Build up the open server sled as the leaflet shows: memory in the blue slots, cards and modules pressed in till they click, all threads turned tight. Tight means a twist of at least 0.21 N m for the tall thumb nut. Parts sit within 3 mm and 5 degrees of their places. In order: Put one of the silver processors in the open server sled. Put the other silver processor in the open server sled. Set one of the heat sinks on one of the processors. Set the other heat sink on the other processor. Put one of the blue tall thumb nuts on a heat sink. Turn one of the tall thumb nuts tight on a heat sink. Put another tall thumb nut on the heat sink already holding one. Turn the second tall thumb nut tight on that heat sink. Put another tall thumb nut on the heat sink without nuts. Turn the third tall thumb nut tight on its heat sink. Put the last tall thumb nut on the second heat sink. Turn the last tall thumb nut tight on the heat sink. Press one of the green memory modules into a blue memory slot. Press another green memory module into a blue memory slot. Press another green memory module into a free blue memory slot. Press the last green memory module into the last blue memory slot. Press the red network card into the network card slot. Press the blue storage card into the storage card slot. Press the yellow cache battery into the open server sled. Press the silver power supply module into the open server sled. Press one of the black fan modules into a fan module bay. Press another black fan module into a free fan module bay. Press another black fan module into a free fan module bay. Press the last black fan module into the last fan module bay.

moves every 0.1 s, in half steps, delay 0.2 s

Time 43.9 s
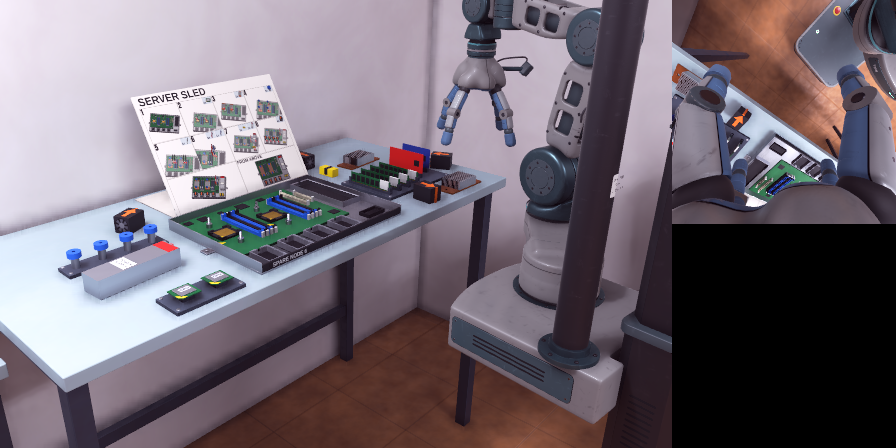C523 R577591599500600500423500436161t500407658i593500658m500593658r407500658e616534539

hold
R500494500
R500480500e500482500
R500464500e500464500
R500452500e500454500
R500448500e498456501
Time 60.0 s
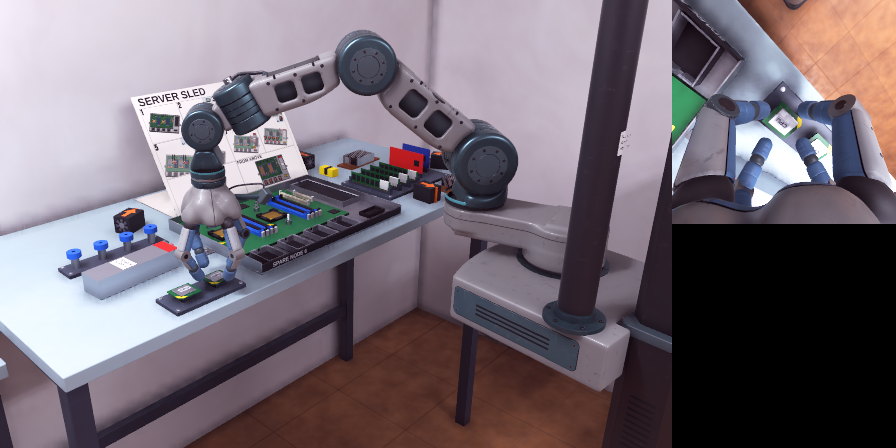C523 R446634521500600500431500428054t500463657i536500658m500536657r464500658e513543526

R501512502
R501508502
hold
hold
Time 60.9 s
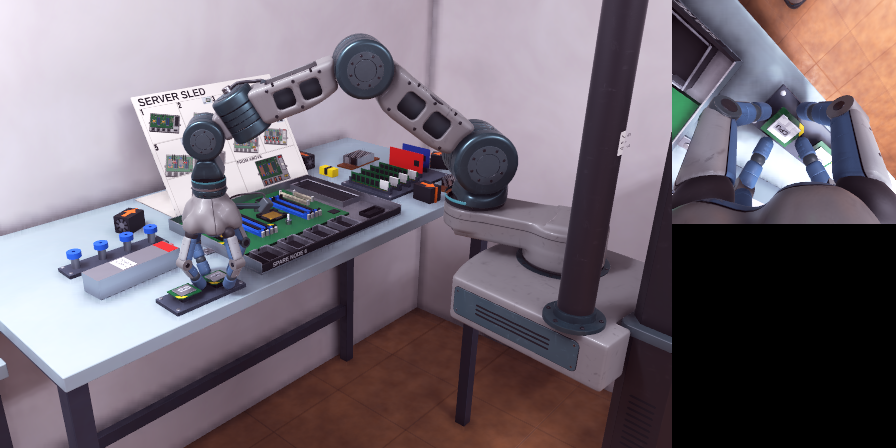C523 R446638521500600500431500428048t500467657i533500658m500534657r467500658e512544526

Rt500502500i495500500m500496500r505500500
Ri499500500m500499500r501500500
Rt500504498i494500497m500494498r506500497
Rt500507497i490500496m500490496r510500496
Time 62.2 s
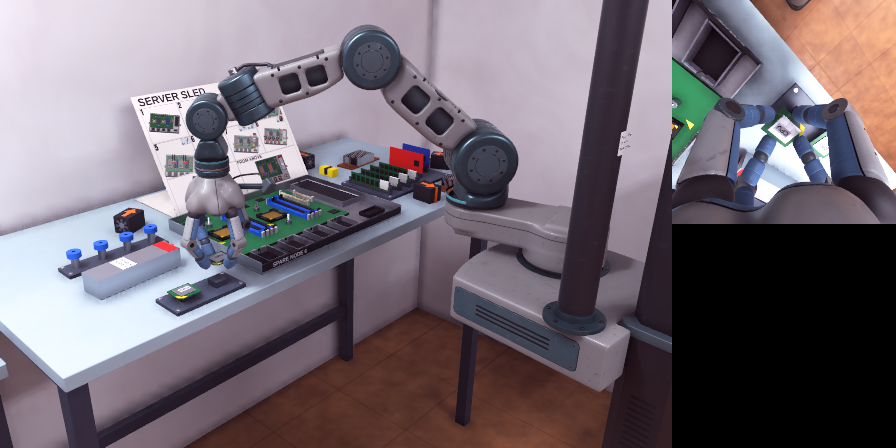C523 R447629528500600500431500428041t500471657i528500657m500531657r472500657e515541529

R527490607
R525494608
R527498610
R525500608
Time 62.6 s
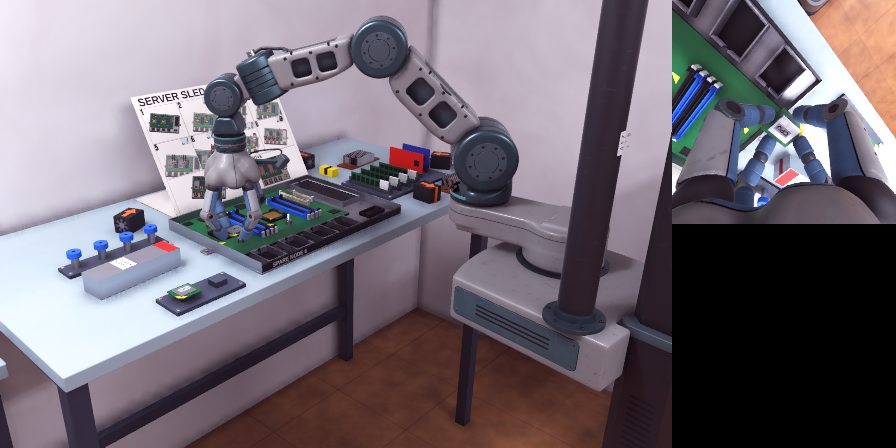C523 R453626550500600500431500428041t500471657i528500657m500531657r472500657e520538540

R525502608
R525502608
R525506608
R524510607
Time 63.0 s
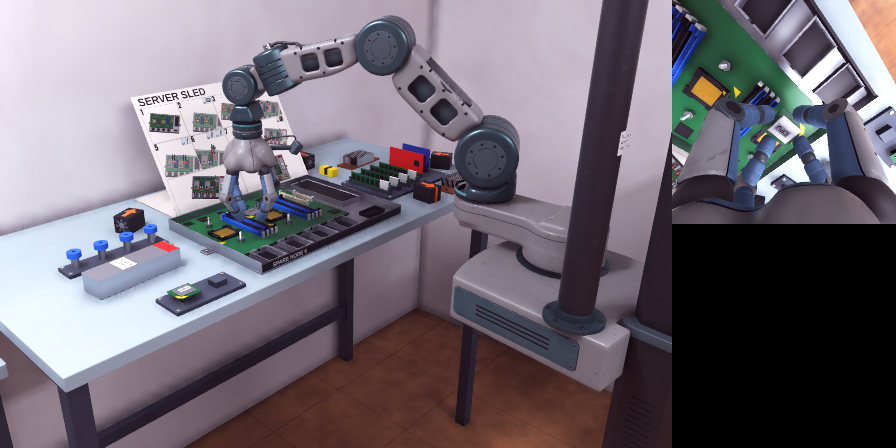C523 R458626573500600500431500428041t500471657i528500657m500531657r472500657e524539551

R523522601
R521534592
R517542564502502499500
R508542533
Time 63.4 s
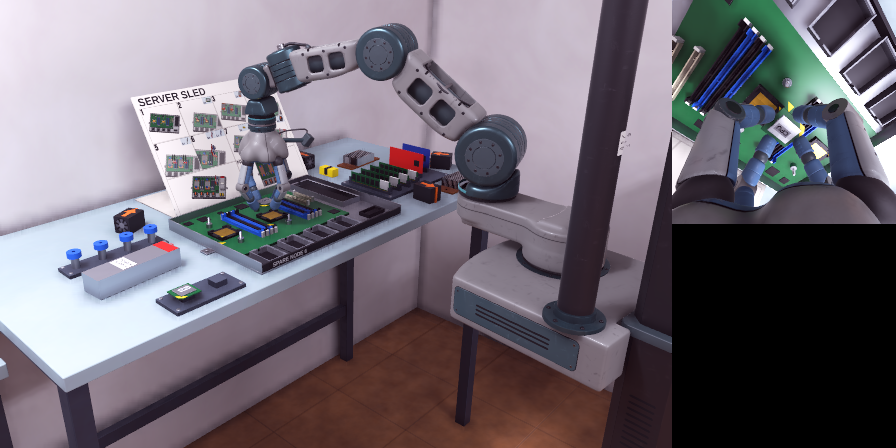C523 R463629595500600499431500428041t500471657i528500657m500531657r472500657e525544562

R501528509
R500510500501500502500
hold
hold
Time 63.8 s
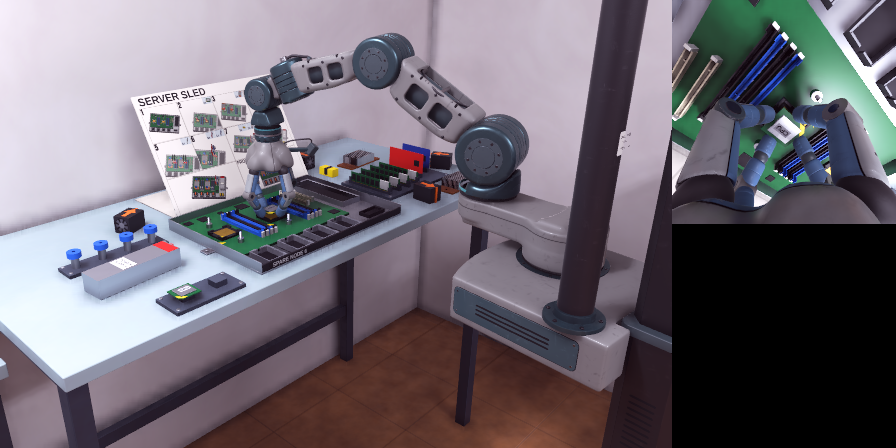C523 R465636601501600500430500428041t500471657i528500657m500531657r472500657e524549568

R500500500
hold
R501502502
R501504502
R501506502
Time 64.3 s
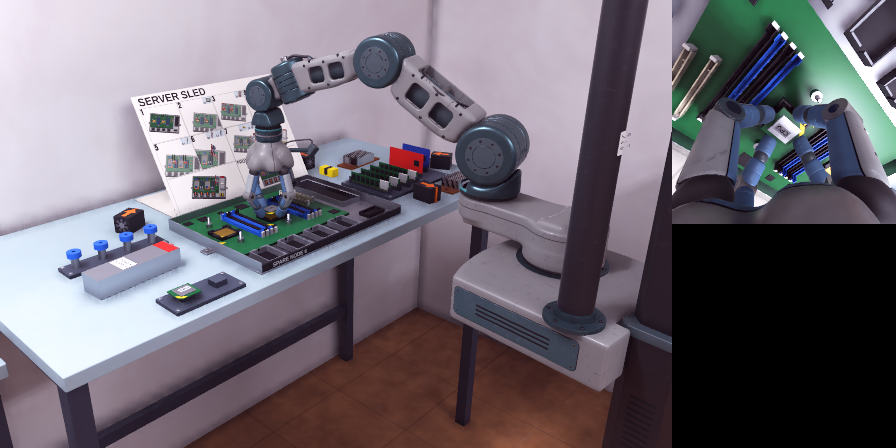C523 R465636601500600500430500428041t500471657i528500657m500531657r472500657e525548567

R502508499498500501500
R502508499
hold
R500504500
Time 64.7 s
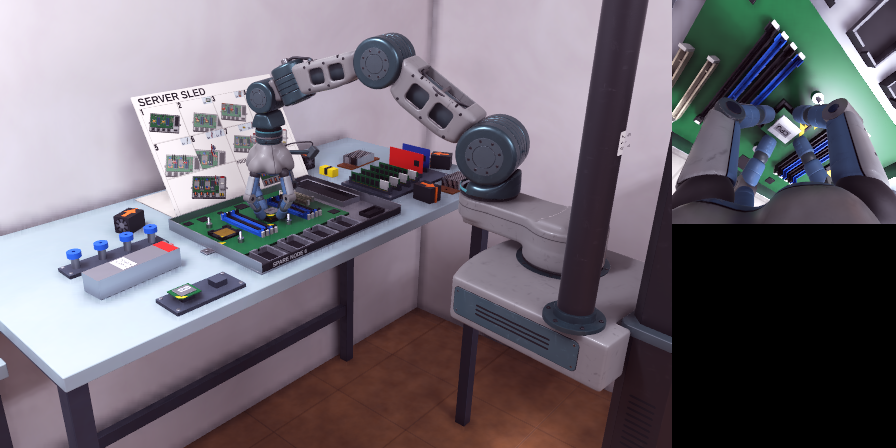C523 R465637601500600500430499428041t500471657i528500657m500531657r472500657e525549568

hold
R500500500
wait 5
Rt500504499i492500497m500492497r508500497
Rt500502500i497500499m500497499r503500499
Rt500499500i501500500m500501500r499500500
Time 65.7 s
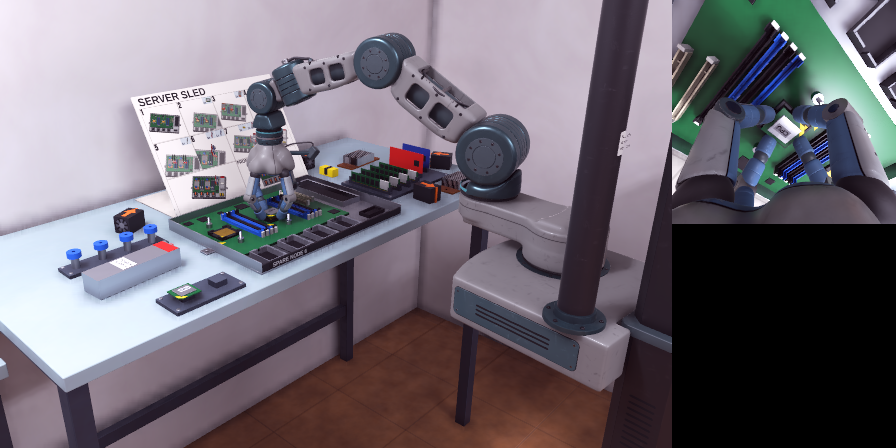C523 R465638601500600500430499428041t500471657i528500657m500531657r472500657e525549568

Rt500497500i503500500m500503500r497500500
Rt500496500i504500500m500504500r496500500
hold
Rm500501500
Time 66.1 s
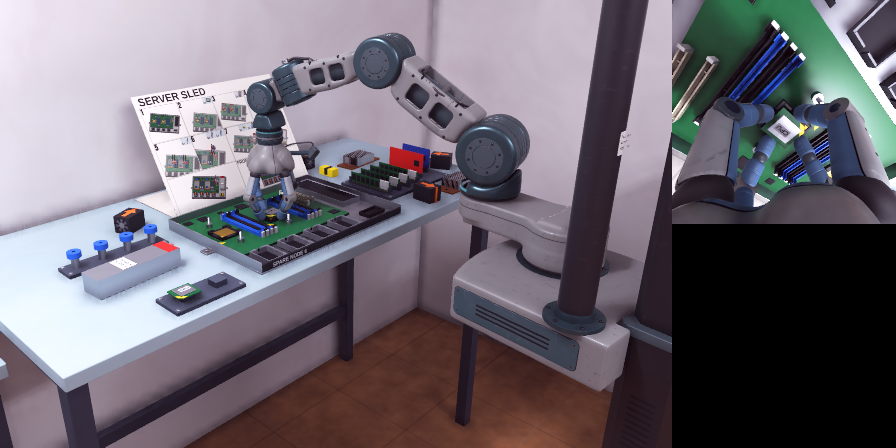C523 R465638601500600500430499428045t500469657i530500658m500533657r470500658e525549568

Ri502500500r498500500
R500498500t500499500i502500500
R498482494
R495462482t500497500i503500500m500502500r497500500
R483456446
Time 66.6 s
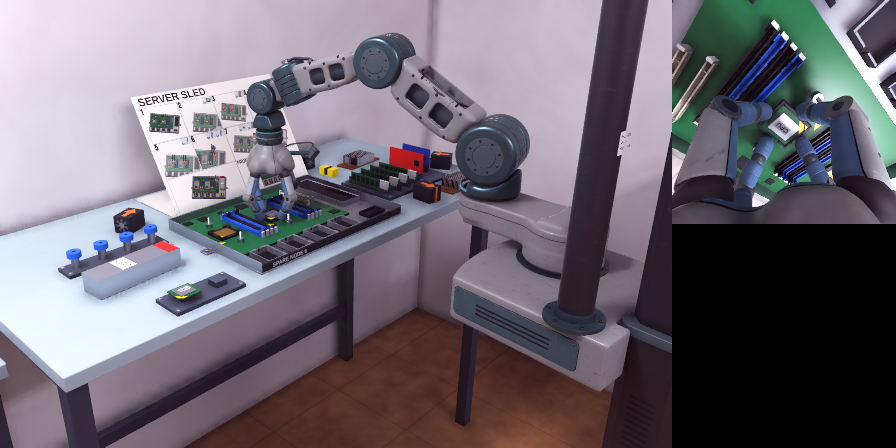C523 R465637601500600499430499428050t500466657i534500658m500535657r466500658e525549568

R471464411
R461478386
R458488378
R460496377
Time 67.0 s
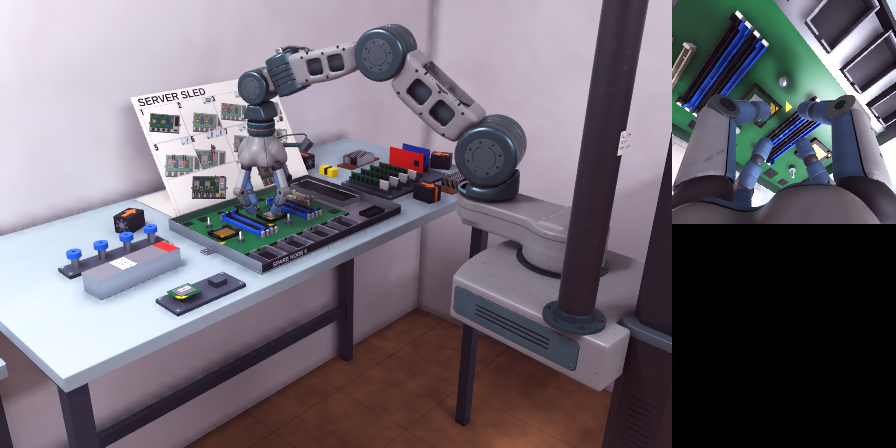C523 R461630588499600500430499428054t500464658i536500658m500536657r464500658e525544562

R459498376
R459500376
R458498378
R460500377
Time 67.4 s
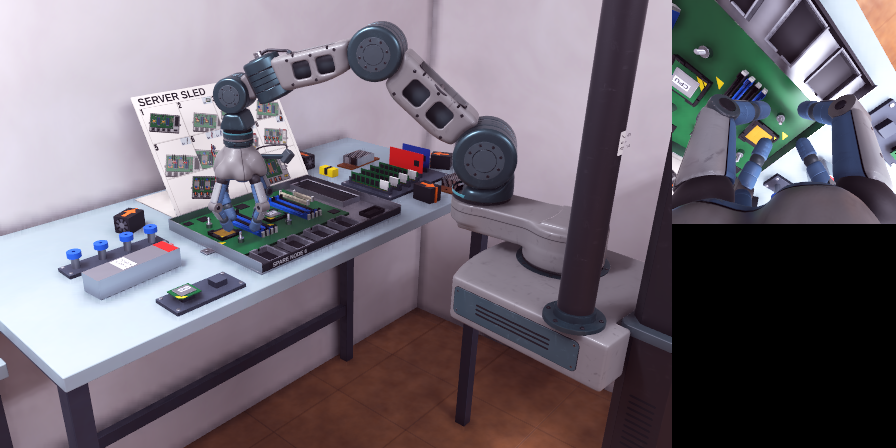C523 R452629562499600500430499428054t500464658i536500658m500537657r463500658e520541549

R460500377
R460500377
R460500377
R461504382
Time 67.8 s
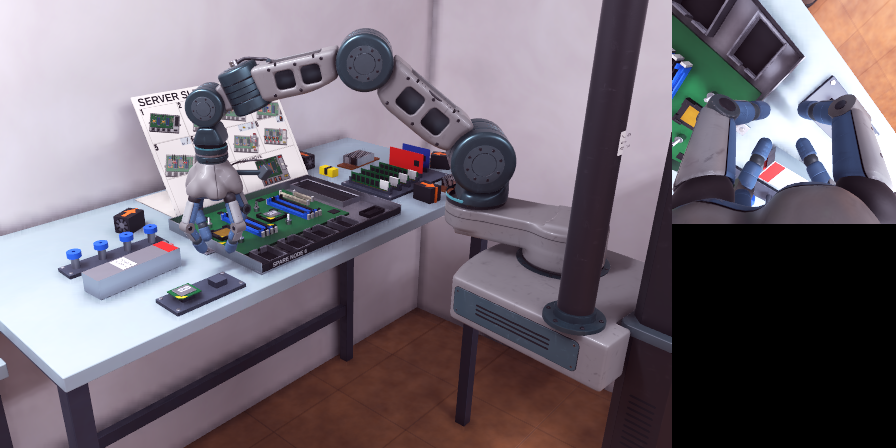C523 R443628537500600500430500428054t500464658i536500658m500537657r463500658e514543535

R463506389
R471514415
R483522446
R491518477
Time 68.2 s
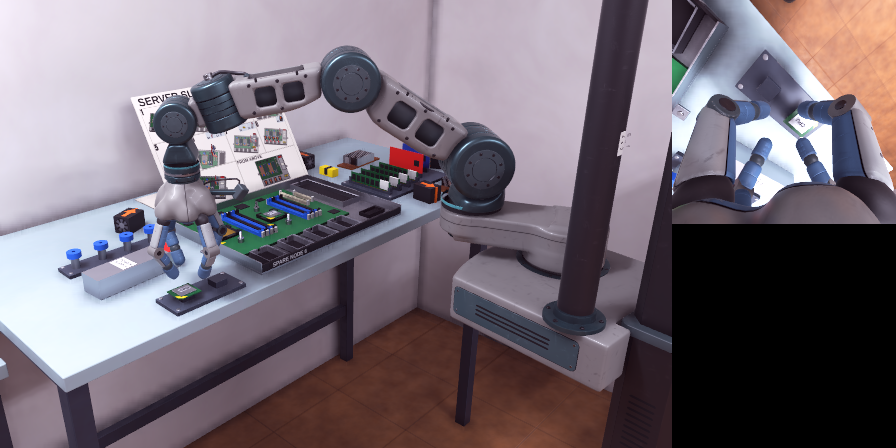C523 R435629513500600500430500428054t500464657i536500658m500537657r463500658e506548521

hold
hold
hold
R500500500
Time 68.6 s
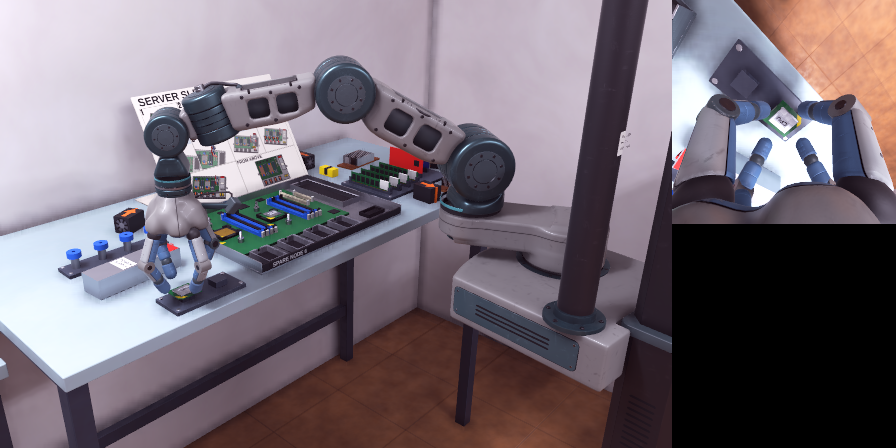C523 R433632508500600500430500428054t500464657i536500658m500537657r463500658e504552516

R500504500
R500514500
R500522500
R500524500
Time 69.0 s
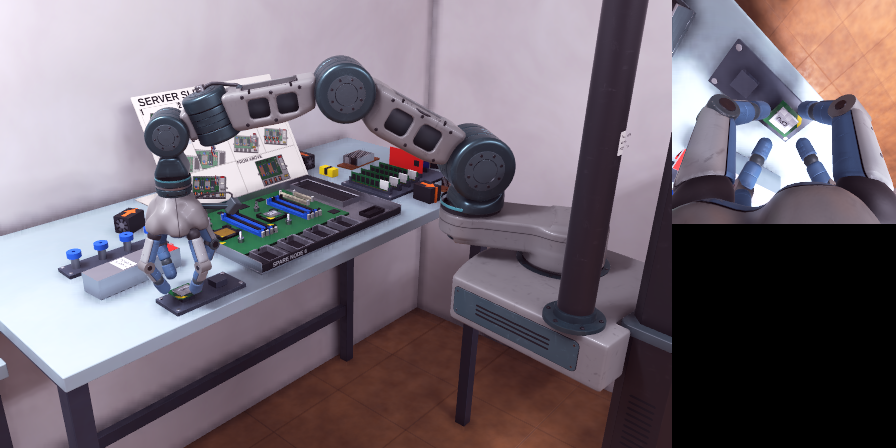C523 R433633508499600500430499428054t500464657i536500658m500537657r463500658e504552516

R500518500500502500500
R501510502
R501504502
hold
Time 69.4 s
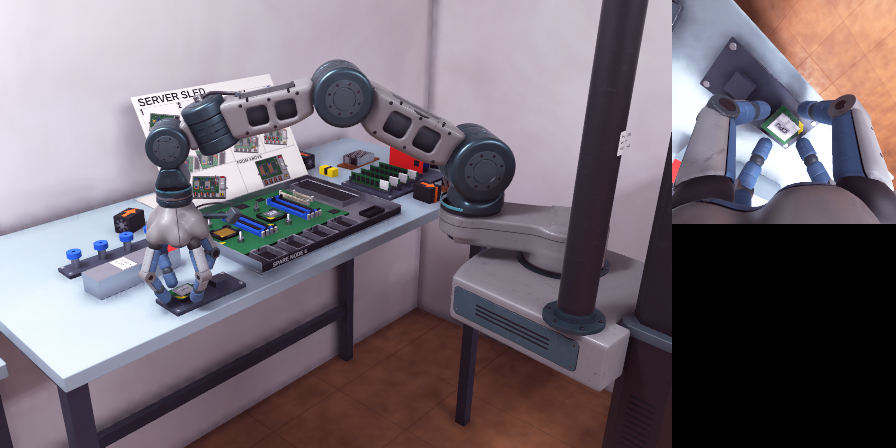C523 R433637508500600500430499429054t500464657i536500658m500537657r463500658e503553516

Rt500504500i496500500m500496500r504500500
Rt500505500i495500500m500495500r506500500
R500500500t500505500i495500500m500495500
Rt500505500i495500500m500495500r506500500
Rt500505500i495500500m500495500r506500500
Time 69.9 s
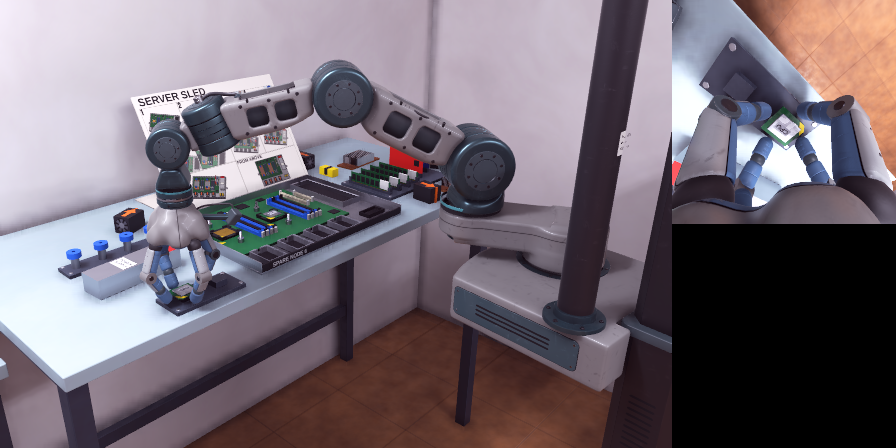C523 R433638508500600500430499429049t500467658i534500658m500534657r466500658e503553516

Rt500501500i495500500m500498500r505500500
Rt500501499i498500499r502500499
Rt500505498i494500497m500493497r506500497
Rt500508497i490500496m500489496r510500496
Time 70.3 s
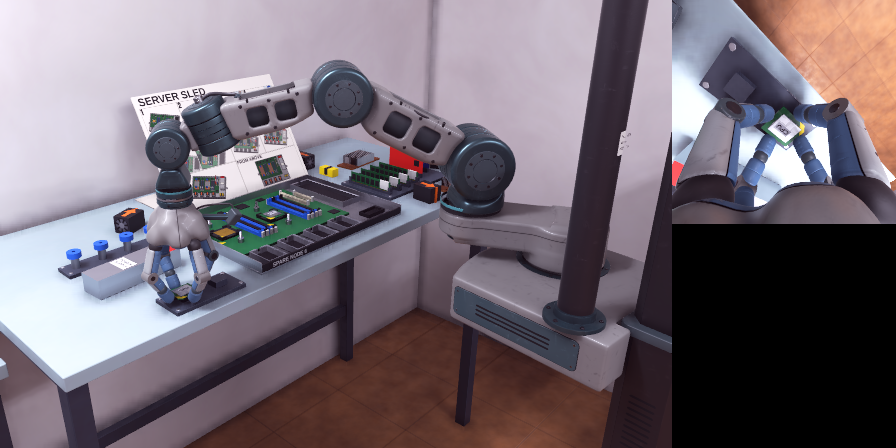C523 R433637508500600500430499429042t500470658i530500658m500531658r471500658e503553516

hold
hold
R502480511t500506498
R502462525
